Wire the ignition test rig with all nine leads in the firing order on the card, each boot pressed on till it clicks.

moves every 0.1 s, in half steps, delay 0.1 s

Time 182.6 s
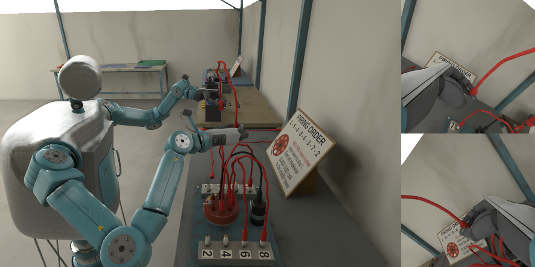C524 R526575427540510591592500460012t515534624i521561625m504562625e458610339 L518575494543526413410500456011t514468624i520441625m504442624e430614552

B484446509
B485451508
B487456507
B488461507
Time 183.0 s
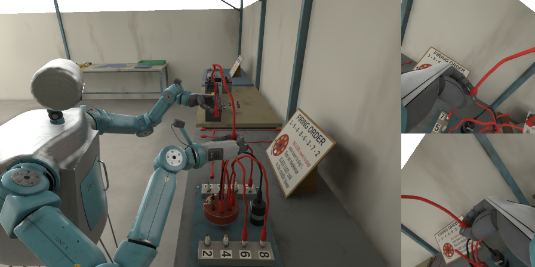C524 R522575409537510592593500462012t515534624i521561625m504562625e456610319 L512575475545526415411500454011t514468624i520441625m504442624e423614531

B490466506
B492472505
B494478503
B495485502
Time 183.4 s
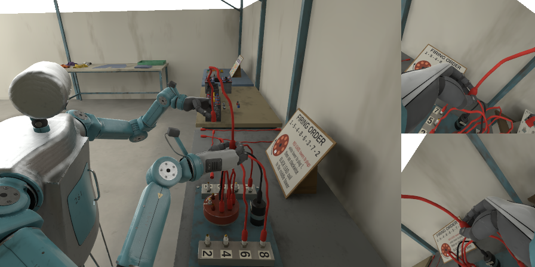C524 R520575398536510593593500464012t515534624i521561625m504562625e455610307 L509575464546526415412500452011t514468624i520441625m504442624e419614518

B497491501
hold
hold
hold
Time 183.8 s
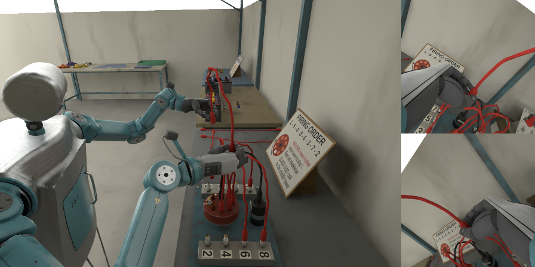C524 R520575396536510593593500464012t515534624i521561625m504562625e455610305 L509575462546526415412500452011t514468624i520441625m504442624e419614516

hold
hold
hold
hold
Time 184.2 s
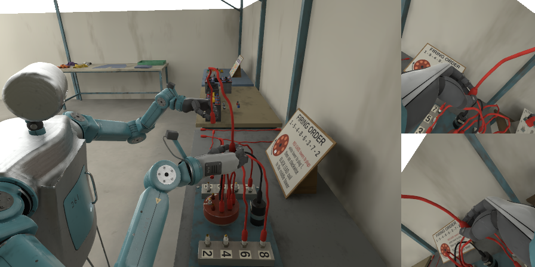C524 R520575396536510593593500464012t515534624i521561625m504562625e455610305 L509575462546526415412500452011t514468624i520441625m504442624e419614516

hold
R494518497 L499510499506500500500
R491540495499502501500 L494522497511502500500
R486570492497504503500 L493544496516502498500
R483592492497504503500e461546483 L493566496517502500500
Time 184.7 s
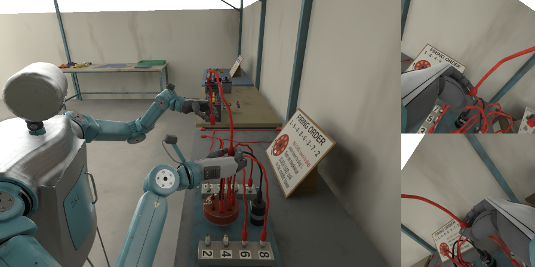C524 R519580395537511592593500463012t515534624i521561625m504562625e452615303 L508578462546530416412503453011t514468624i520441625m504442624e417615517

R489608495e456552483 L497586497511502500500
R494612497499500501500e454554490 L499596499506502500500
R499614499e452556498 L500602500
R500612500e452554504 L499602501
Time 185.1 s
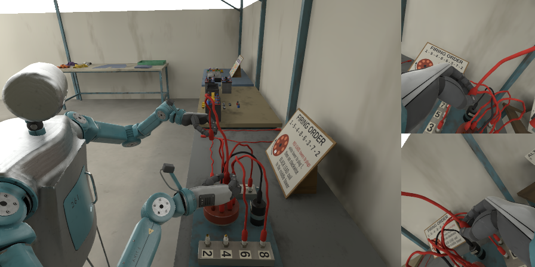C524 R517603394538513592592501462012t515534624i521561625m504562625e442626301 L508597461545536418411507454011t514468624i520441625m504442624e409623517

R500612500e452554510 L499602499
R500612500e452554515 L501598496
R500602500e455548518 L507582487
R500586500e462540519 L511562480
